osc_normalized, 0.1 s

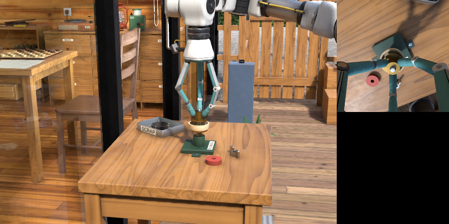R 474 -6 929, 0 0 -100, -81 -59 0, 20, tips 0 -16 198, 14 8 200, -15 9 199. Camera 223 1270 1296, 25 -93 -27, -97 -25 -2

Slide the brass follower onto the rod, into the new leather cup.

[0.001, 0.003, -0.024, 0.000, 0.000, 0.000, 0.95, 0.000, -0.007, 0.002, 0.000, 0.000, 0.000, 0.000, 0.000, 0.000]
